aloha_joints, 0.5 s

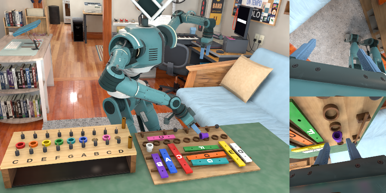R joints 78 66 -107 115 -116 25 13, 466 -199 79, 46 49 -74, -73 69 0, 43. L joints 29 113 -16 128 114 -89 29, 283 387 294, 0 0 -100, 0 -100 0, 110. Torso joints 395. Base. Camera 755 -1245 704, -44 80 -41, 86 51 6
[0.505, 1.966, -0.281, 2.239, 1.997, -1.551, 0.509, 1.00, 1.369, 1.158, -1.873, 1.999, -2.029, 0.443, 0.222, 0.39, 0.395, 0.000, 0.000, 0.000]

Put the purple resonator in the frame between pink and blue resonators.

[0.503, 1.967, -0.273, 2.235, 2.002, -1.556, 0.508, 1.00, 1.354, 1.134, -1.880, 1.977, -2.085, 0.411, 0.276, 0.39, 0.393, 0.000, 0.000, 0.000]
